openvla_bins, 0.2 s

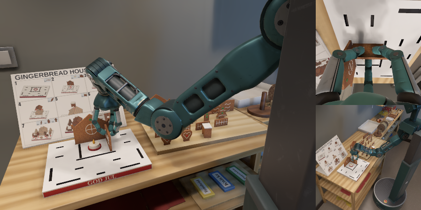R -180 93 790, -5 94 33, -12 32 -94, 22, tips 0 -19 153, 17 10 153, -16 9 152. Base. Camera 448, -2 -93 -36

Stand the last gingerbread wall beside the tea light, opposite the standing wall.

128 119 125 128 128 128 54 128 123 128 132 131 128 123 130 129 128 128 128
